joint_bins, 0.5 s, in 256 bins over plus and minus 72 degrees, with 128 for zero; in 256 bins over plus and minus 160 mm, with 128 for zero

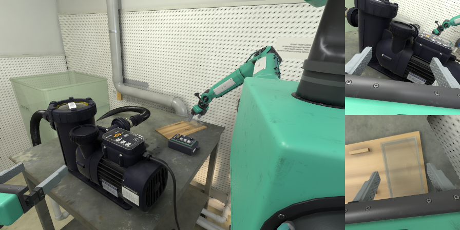R joints 29 111 -73 93 -81 23 22, 345 -815 54, 37 -26 -89, -56 -83 1, 88. L joints 28 19 -13 107 -84 69 -41, 579 65 241, 14 -99 -7, -98 -15 10, 110. Torso joints 719. Base. Camera 197 288 534, 25 -89 -39, -96 -29 5

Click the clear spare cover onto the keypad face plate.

126 124 127 125 125 125 131 204 128 128 128 128 128 128 128 255 128 128 128 128
